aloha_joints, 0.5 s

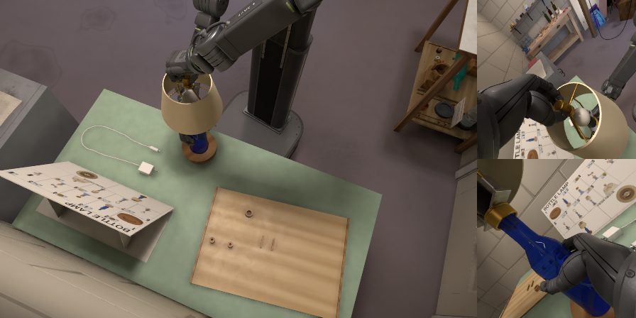R joints -3 -4 -5 55 128 -46 -56, 431 -1 130, 23 97 -3, 97 -23 0, 53, tips 13 3 104, 18 68 106, 3 69 105, -10 70 102, -24 72 92. L joints 131 14 -146 115 20 11 92, 428 -10 428, -1 -4 -100, -17 98 -4, 16, tips 13 -23 104, 20 -53 105, 5 -51 105, -8 -36 47, -18 -35 43. Torso joints 932. Base. Camera 789 371 1126, -33 -20 -92, -56 83 2
[2.286, 0.238, -2.553, 1.999, 0.343, 0.192, 1.599, 0.20, 0.013, -0.023, 0.104, 0.020, -0.053, 0.105, 0.005, -0.051, 0.105, -0.008, -0.036, 0.047, -0.018, -0.035, 0.043, -0.051, -0.078, -0.088, 0.959, 2.234, -0.802, -0.982, 0.66, 0.013, 0.003, 0.104, 0.018, 0.068, 0.106, 0.003, 0.069, 0.105, -0.010, 0.070, 0.102, -0.024, 0.072, 0.092, 0.932, 0.000, 0.000, 0.000]

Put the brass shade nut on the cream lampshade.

[1.967, 0.211, -2.252, 1.501, -0.305, 1.111, 1.335, 0.02, 0.015, -0.041, 0.099, 0.018, -0.040, 0.101, 0.005, -0.045, 0.102, -0.009, -0.036, 0.047, -0.018, -0.035, 0.043, -0.051, -0.077, -0.088, 0.960, 2.234, -0.803, -0.981, 0.42, 0.014, 0.023, 0.103, 0.017, 0.058, 0.105, 0.003, 0.063, 0.104, -0.010, 0.067, 0.101, -0.023, 0.071, 0.092, 0.932, 0.000, 0.000, 0.000]
